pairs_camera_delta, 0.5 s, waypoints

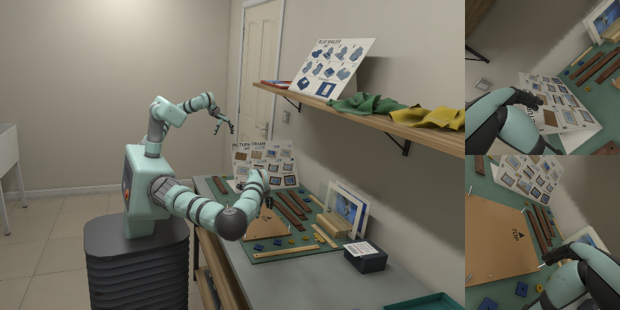R 129 231 1268, -5 94 33, 58 -24 78, 81, tips 13 -10 103, 20 89 104, 6 90 105. L -48 -121 1675, -5 94 32, -91 9 -41, 81, tips 13 10 103, 20 -89 104, 6 -90 105. Base. Camera 1635, 5 -94 -33

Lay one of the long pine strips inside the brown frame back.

R: position x=+17 y=+18 z=+0 rotation rx=+0.4 ry=-8.3 rz=-2.6 grip=-20 thumb thumb_x=+0 thumb_y=+14 thumb_z=+1 index index_x=+0 index_y=-17 index_z=+1 middle middle_x=+0 middle_y=-14 middle_z=+0 | L: position x=-35 y=+8 z=+19 rotation rx=-0.1 ry=+0.3 rz=+0.7 index index_x=+0 index_y=+0 index_z=+0 middle middle_x=+0 middle_y=+0 middle_z=+0
